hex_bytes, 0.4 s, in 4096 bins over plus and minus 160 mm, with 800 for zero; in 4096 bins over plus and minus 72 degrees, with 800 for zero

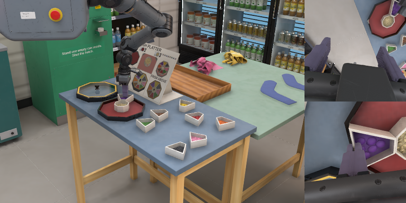R -149 776 1750, 0 100 0, -12 0 -99, 2. L -372 386 1636, 0 100 0, 100 0 10, 94. Base. Camera 1674, 0 42 91, 100 0 0

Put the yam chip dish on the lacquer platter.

7FD802835800800800FF5800800800800800800000800800800
